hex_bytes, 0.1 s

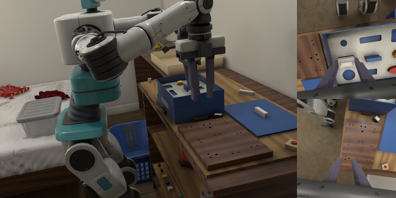R 129 296 790, 0 100 0, 98 0 20, 37. L 147 389 1096, 11 99 2, -22 0 98, 55. Base. Camera 510, -4 35 94, 99 10 0

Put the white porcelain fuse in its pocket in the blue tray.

800800800800800800B5E807801816800800800A57800800800
